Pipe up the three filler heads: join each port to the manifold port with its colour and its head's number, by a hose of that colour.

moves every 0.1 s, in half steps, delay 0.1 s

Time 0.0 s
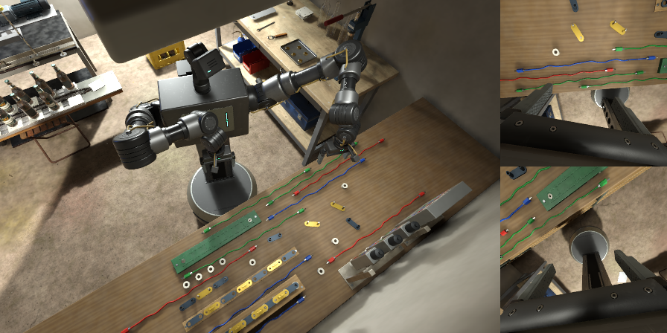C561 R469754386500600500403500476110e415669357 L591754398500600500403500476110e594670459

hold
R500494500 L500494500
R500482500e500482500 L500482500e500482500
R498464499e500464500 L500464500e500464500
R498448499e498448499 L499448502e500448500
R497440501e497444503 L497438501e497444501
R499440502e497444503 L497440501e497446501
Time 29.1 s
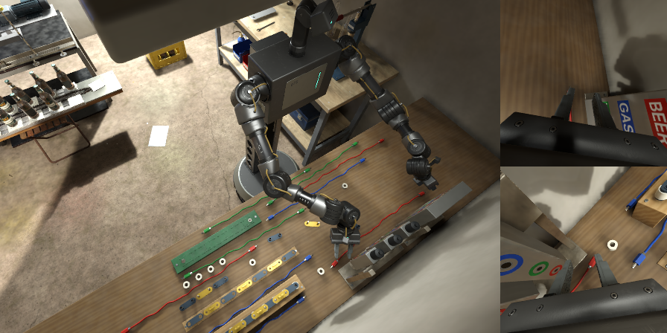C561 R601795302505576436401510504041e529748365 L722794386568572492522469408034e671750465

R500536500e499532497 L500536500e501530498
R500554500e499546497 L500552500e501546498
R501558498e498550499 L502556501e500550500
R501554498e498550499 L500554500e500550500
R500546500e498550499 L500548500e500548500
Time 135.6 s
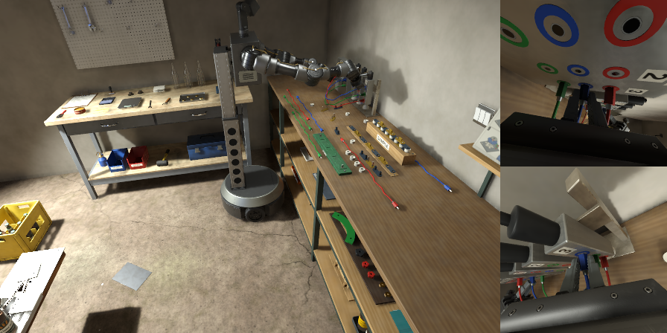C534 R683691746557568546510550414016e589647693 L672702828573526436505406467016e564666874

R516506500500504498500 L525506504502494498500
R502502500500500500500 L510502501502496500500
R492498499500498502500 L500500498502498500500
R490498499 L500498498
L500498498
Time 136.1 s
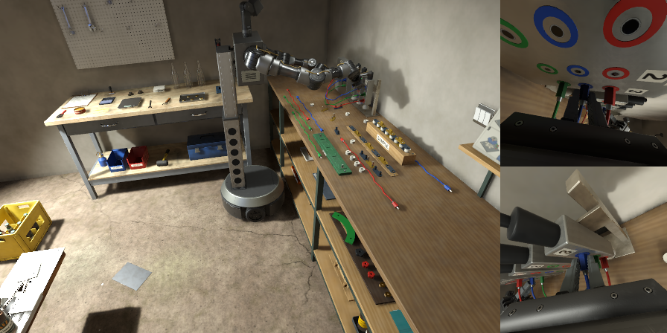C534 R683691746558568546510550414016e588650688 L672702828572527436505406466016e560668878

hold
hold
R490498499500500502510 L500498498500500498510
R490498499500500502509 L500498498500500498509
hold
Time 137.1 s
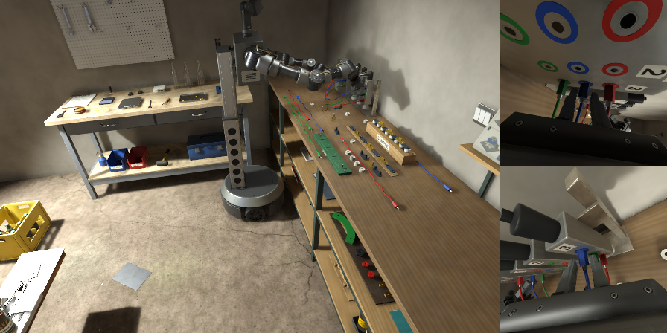C534 R681690745557568546509550414025e587651686 L670702829573527437505406466025e559669880

R455446466503502493500 L440462557503498495500
R461444469508508487500 L449434552507490491500
R468448474514516482500 L461410536510480486500
R473456480517522477500 L472394516514474484500
R475460479519524477500 L477396505516470484500
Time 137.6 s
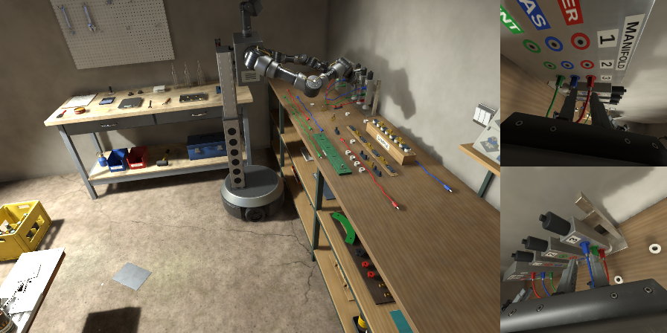C534 R672678739566560545508554416025e581655672 L659688840579525444502408461025e545669897

R472468474519528481500 L481412495519468489500e486488518
R471476468520530487500 L484434488518466495500e503490504
R468484462521530493500 L489462483517464504500
R468492458520530497500 L491480481515464508500
R469494456518528499500 L493490479516464510500
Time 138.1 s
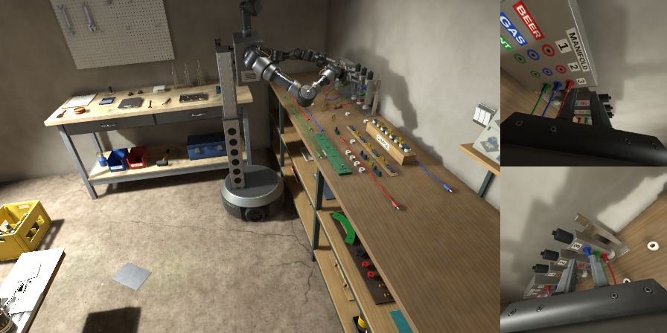C534 R665672732582545536497566425025e570665662 L655672838592527471510414450025e542667900

R474496461516526502500 L493494481516468510500
R482496476
R493498491
R498500500500502500500 L501502504500498500500
R500500502 L500502502
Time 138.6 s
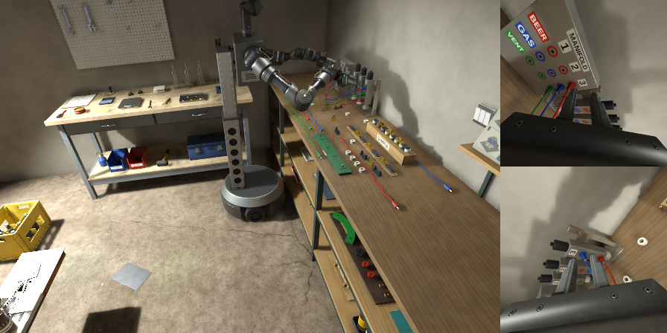C534 R660671725586543528486572432025e565669658 L654671835594534489523419446025e548668894

hold
hold
hold
R500500500
L500500500
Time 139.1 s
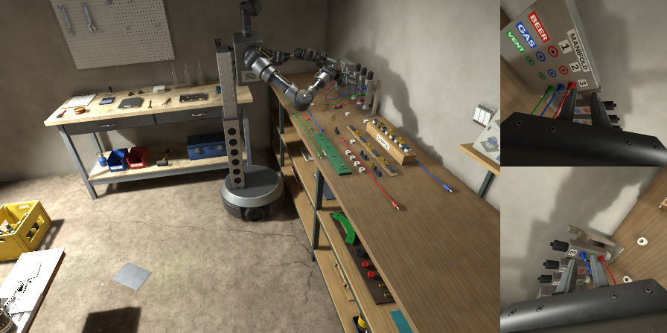C534 R660671725586543528486572433025e565670659 L654671835594533490523419446025e548669893

hold
L500500498
hold
hold
hold
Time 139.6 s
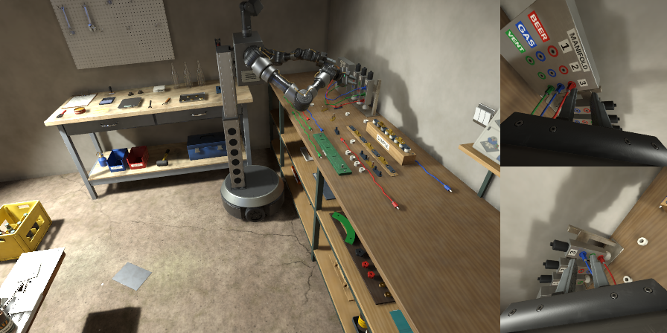C534 R660671725586543528486572432025e565670659 L654671835594533490523419446025e548669893

B496500500
B483500500
B468500500
B458500500
B461500500
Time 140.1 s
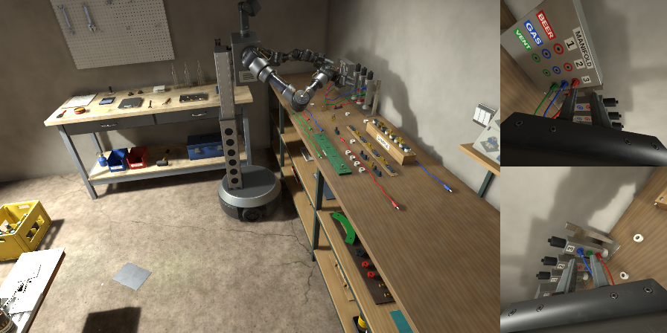C534 R654672725586544528485572432025e559670658 L647673834593534490524419446025e542669893

B473500500
B489500498
B500500494
B503500488
B502500481
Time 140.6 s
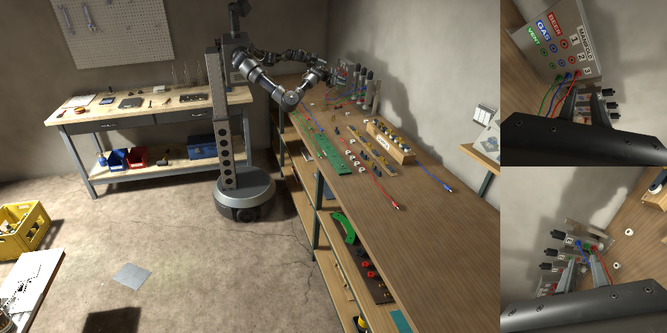C534 R643672723586543527485572433025e546670657 L638672832594534489523419446025e531669892

B501500474
R487492496 L487490496 B502500467
R497498496 B502500461
R508506497 B503500455
B503500449
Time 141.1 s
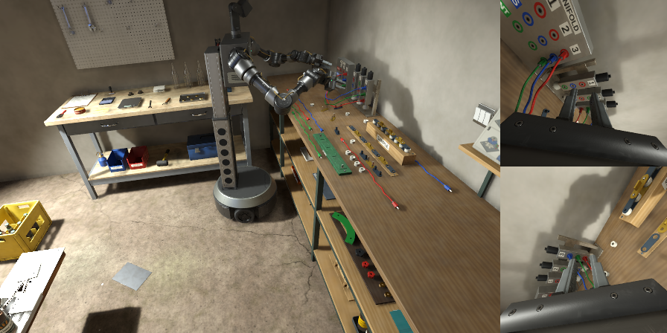C534 R637671703589543517478572435025e536670649 L643671812592533479516419444025e544669884

L500498498 B504500443
R493496497 B504500438
L495496497 B504500433
B504500428
R502502500 L502502498 B505500424
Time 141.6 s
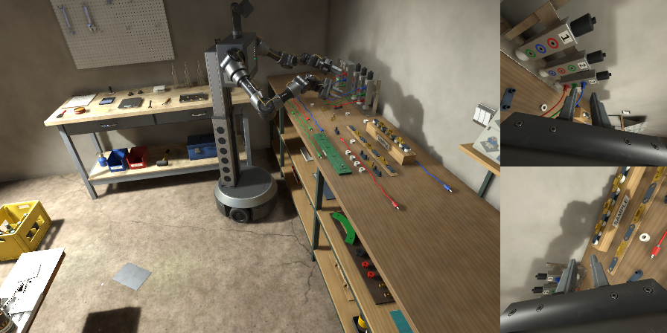C534 R621671666590543498464572441025e512669636 L651671772585533459504419442025e568669864

B505500421
B505500417
B505500414
R496498499 B506500413
B506500412
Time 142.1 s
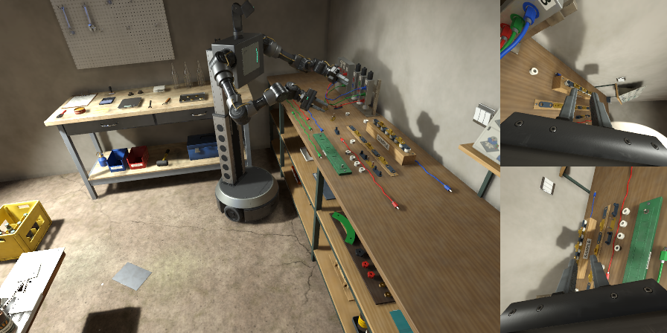C534 R588671624586543472449572453025e475669626 L646671717570533437487419443025e593669830

L500500500 B506500409
B505500409
B505499408
B506499409
B506499410
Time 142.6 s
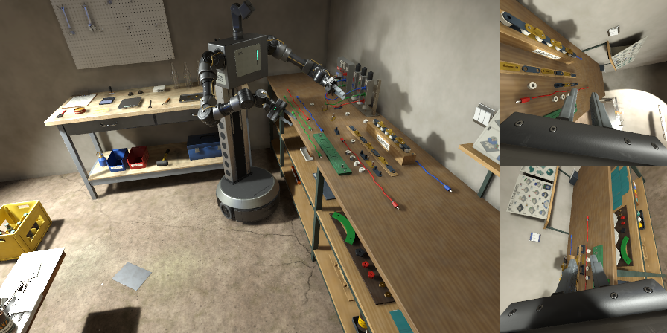C534 R538671591573543447437572472025e432669629 L623671660546533418470419450025e608669785

B506500412
B505500414
B505500416
B505500419
B505500424
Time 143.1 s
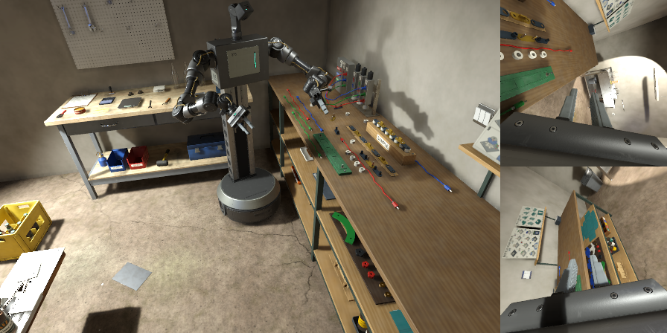C534 R484671576553543427431572492025e393669644 L586671616519533408456419461025e609669738

R502500502 B505500427
L502500502 B504500432
B504500437
B504500443
B504500449
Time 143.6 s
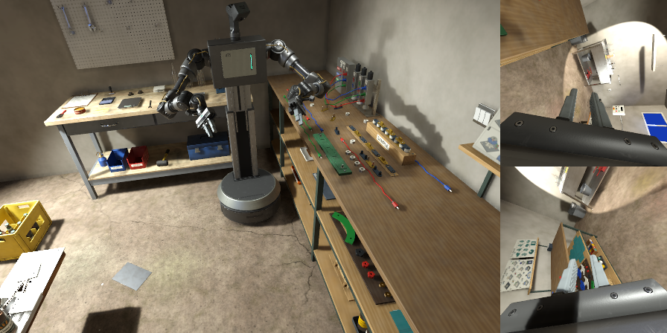C534 R438671576534543416432572509025e367670665 L547671590496533406448419473025e599669702

R502500500 L502500502 B503500454
B502500460
B502500467
R502498502 L502498502 B502500473
L504500501 B502500480
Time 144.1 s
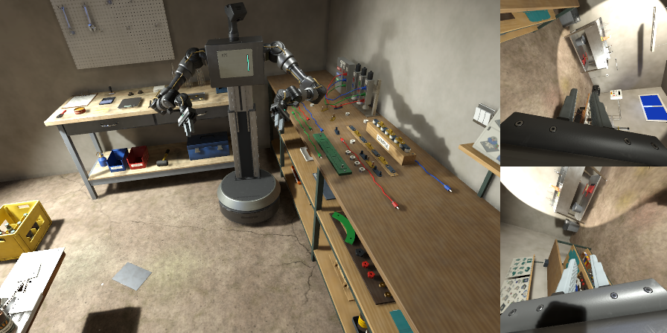C534 R412671581521543412434572519025e353670680 L521671579483533407445419481025e588669681

B501500487
R504500497 B501500494
R504498499 B502500498
L502498502 B506500501
B512500501
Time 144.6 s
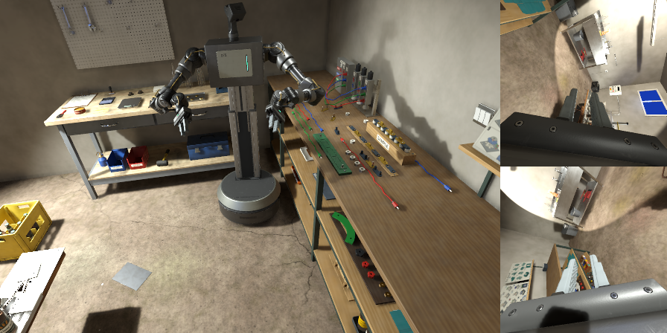C534 R406671582518543411434572521025e350670684 L516671577480533408444419483025e585669676

B518500500
B524500499
B529500499
B534500499
B539500499
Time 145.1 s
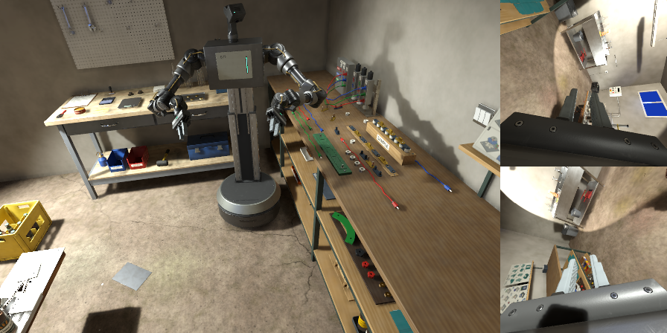C534 R406671571519543412434572521025e350670674 L516671566480533408444419483025e585669666

B545500499
B550500500
B554500500
B558500500
B562500500
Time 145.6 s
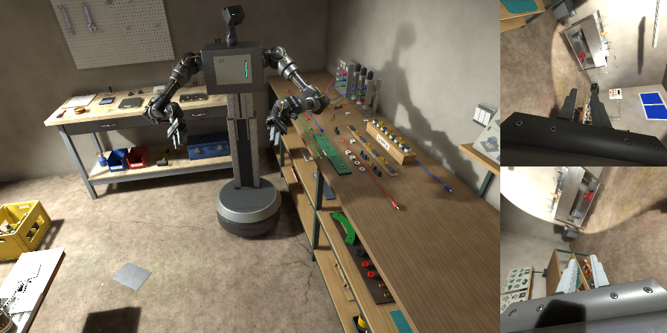C534 R405671546518543412434572521025e349670651 L515671541480533408444419483025e584669643

B565500500
B568500500
B571500500
B573500500
B575500500
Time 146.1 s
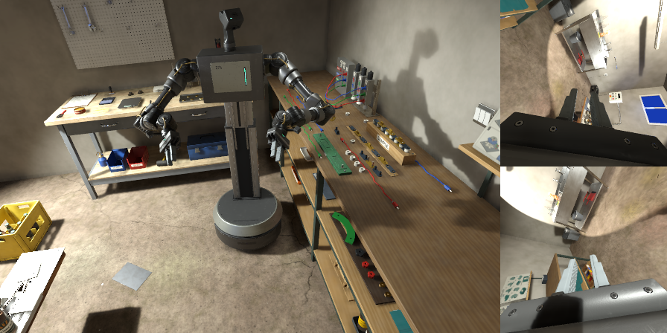C534 R404671512518543412434572521025e347670617 L513671507480533408444419483025e583669609

B577500500
B579500500
B579500500
B579500500
B580500500
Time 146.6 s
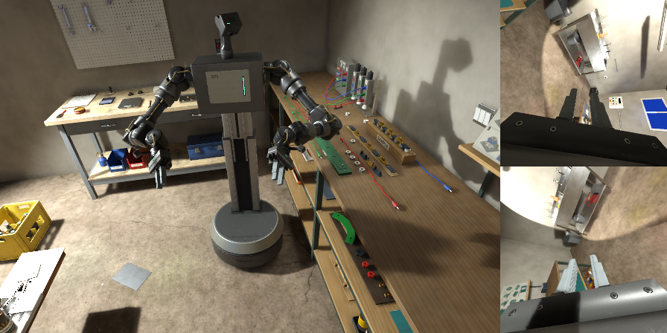C534 R402671472518543412434572521025e346670578 L512671467480533408444419483025e581669570

B580500500
B579500501
B576500501
B574500500
B572500500
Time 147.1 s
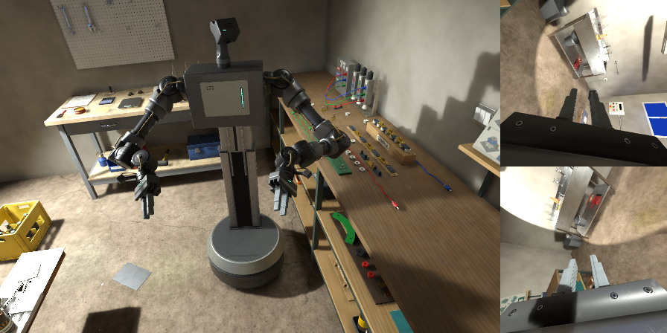C534 R401671432519543412434572521025e344670538 L510671427480534408444419483025e579669530

B570500500
B568500500
B564500500
B560500500
B556500500
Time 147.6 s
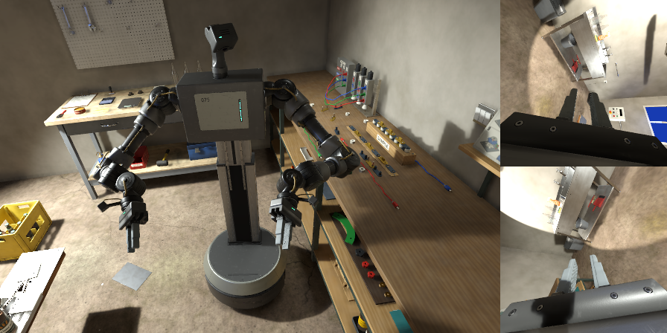C534 R399671397519543412434572521025e343670502 L509671392480534408444419483025e578669494

B552500500
B547500500
B543500500
B538500500
B533500500
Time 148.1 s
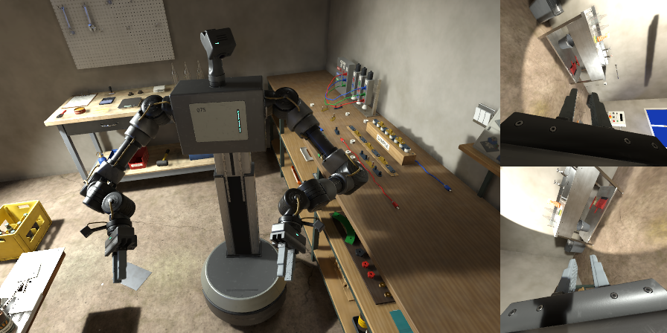C534 R398671372519543412434572521025e342670477 L508671367480533408444419483025e577669469

B527500500
B522500500
B516500500
B510500501
hold
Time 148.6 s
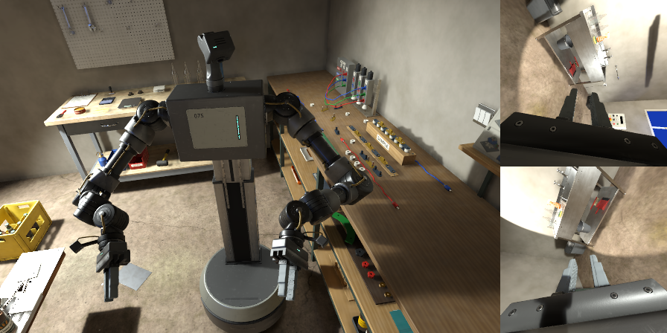C534 R398671360518543412434572521025e341670463 L507671355480533408444419483025e576669455

B501500503
B501500506
B502500512
B503500517
B504500522
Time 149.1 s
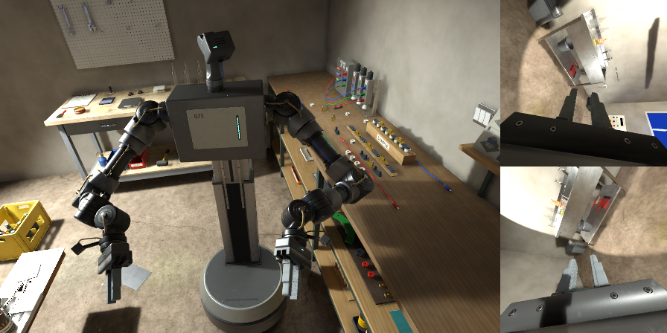C534 R401671359520543412434572520025e342670460 L511671356482533407445419482025e578669456

R504500499 L502502500 B505500526
L502500502 B506500531
B507500536
R502500500 B508500540
L502500500 B508500545
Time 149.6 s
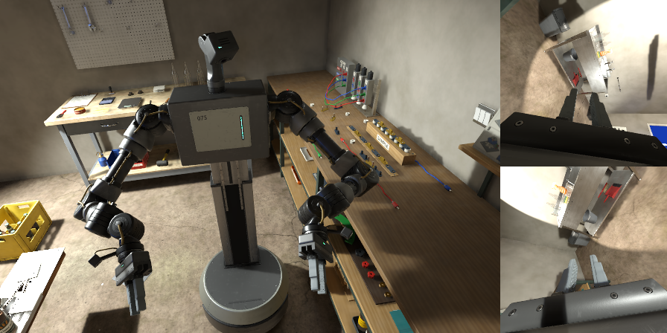C534 R421671350530543415432572513025e351670446 L530671359492533406447419476025e585669465

B509500549
R502500500 L502500502 B510501553
B511501557
L502500502 B511501561
B512501564
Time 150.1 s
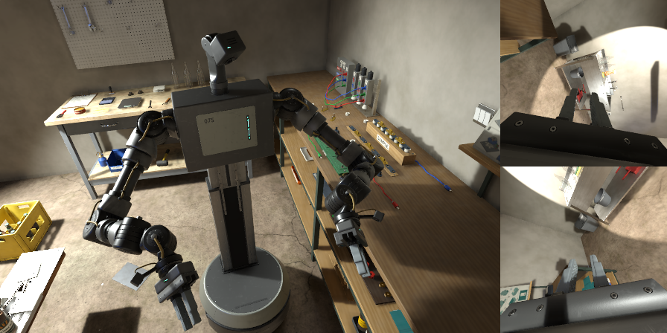C534 R457671341545543422431572500025e369670423 L562671370509533406452419466025e596669483

B513501568
R500498502500498500500 B514501572
B514501575
L502500502 B514501577
R502500502 L500500502500498500500 B515501580
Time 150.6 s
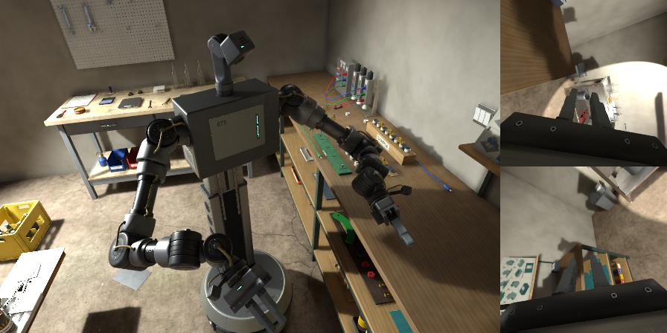C534 R507671339564543436433572482025e400670398 L601671394532533411462419456025e606669512

B515501582
B516502585
B516502587
L502500502 B517502587
B517502588
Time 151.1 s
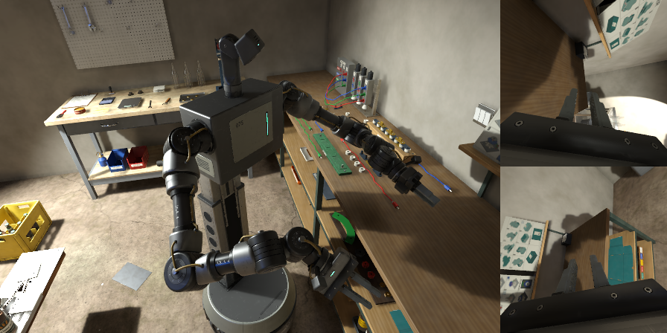C534 R564671354580543458442572463025e445670378 L638671435558534426478419446025e608669547

L500498502 B517502590
B517502591
R500498502 B517502591
B517502591
B517502592
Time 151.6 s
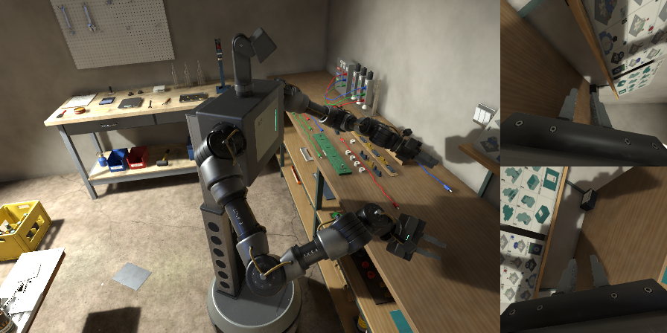C534 R619671388589543485456572447025e497670372 L663671488579533448496419442025e598669585

B517502593
B517502592
B517502591
B517502589
B516502587
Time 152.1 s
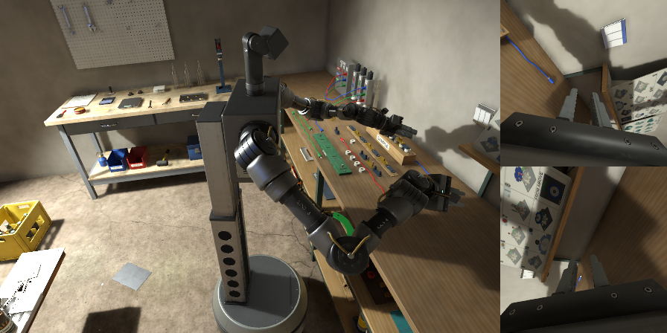C534 R660671439589543515476572435025e550670385 L669671548591533476515419444025e576669618

B516502587
B515502585
B515502583
B515502581
B515502578
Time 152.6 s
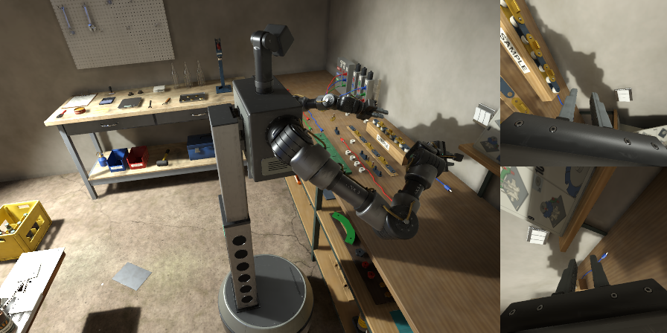C534 R681671495580543541497572431025e593670411 L657671602594533505531419451025e547669641

B514502576
R500500498 B513502571
B512502568
R497498496 B512502565
L500498498 B511502563
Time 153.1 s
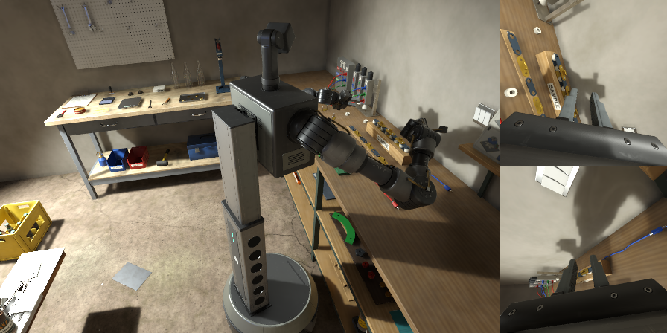C534 R685671546567543561515572433025e623670443 L635671643590533529543419461025e517669653

B511502559
L502500500 B509502554
B509502550
B508502546
R499498496 B507502542
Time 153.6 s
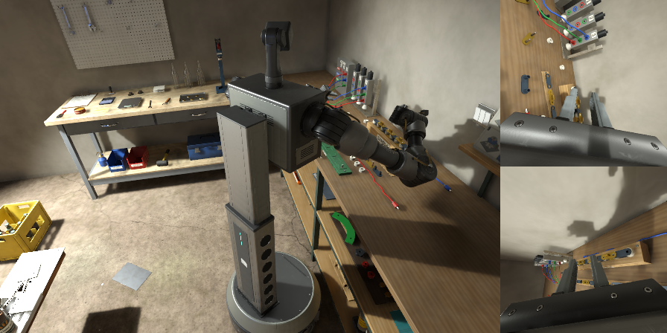C534 R679671585554543573528572437025e639670472 L611671670582533546550419470025e493669656

L500500498 B506502537
B506502534
B505502529
R502500498 B504502523
L502500498 B503502518
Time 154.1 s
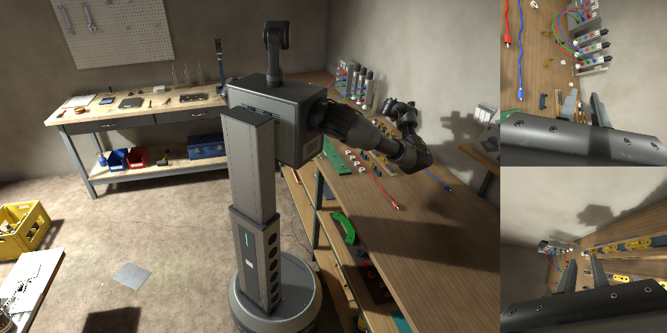C534 R672671608544543579535572441025e646670492 L594671684576533556553419476025e477669656

B502502515
R502500498500502500500 L504498497500502500500 B501502510
hold
hold
hold
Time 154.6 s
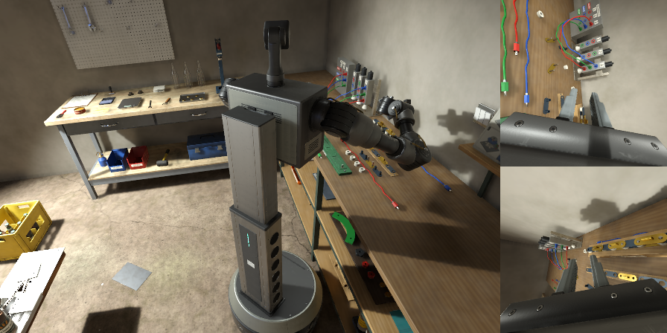C534 R670671613543543580537572441025e648670499 L589671687575533558554419477025e473669655

hold
hold
hold
hold
hold
R500498498
